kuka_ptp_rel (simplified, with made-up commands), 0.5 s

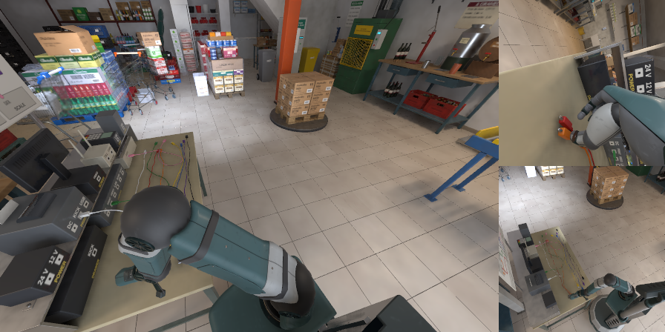R joints -52 40 124 -37 -39, 401 425 27, 52 5 -86, 13 98 13, 13, tips 12 27 124, 16 67 125, 6 43 75. Torso joints 657. Base. Head -28 42. Camera 13 133 766, 66 -35 -67, -47 -88 0

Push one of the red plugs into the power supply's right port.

PTP_REL {A1 1.19, A2 -0.81, A3 2.20, A4 -1.47, A5 -0.30}
GRIP(16.0)
SET_thumb({thumb_x 3.1, thumb_y -1.7, thumb_z 0.6})
